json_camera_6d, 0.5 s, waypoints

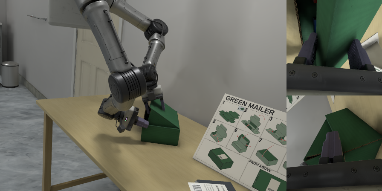R 10 124 1243, 92 38 8, -38 88 28, 0. L 59 62 1347, 26 94 24, 96 -23 -13, 61. Base. Camera 542, 11 -96 -27
{"right": {"position": [0.010, 0.124, 1.243], "rotation": [-0.037, 0.291, -0.956, -0.385, 0.879, 0.283], "gripper": 0.000}, "left": {"position": [0.059, 0.062, 1.347], "rotation": [0.062, -0.265, 0.962, 0.965, -0.231, -0.126], "gripper": 0.061}, "base": [0.000, 0.000, 0.000]}

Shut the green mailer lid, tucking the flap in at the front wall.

{"right": {"position": [-0.001, 0.118, 1.235], "rotation": [-0.033, 0.271, -0.962, -0.415, 0.872, 0.260], "gripper": 0.000}, "left": {"position": [0.039, 0.069, 1.352], "rotation": [0.061, -0.267, 0.962, 0.979, -0.172, -0.110], "gripper": 0.088}, "base": [0.000, 0.000, 0.000]}
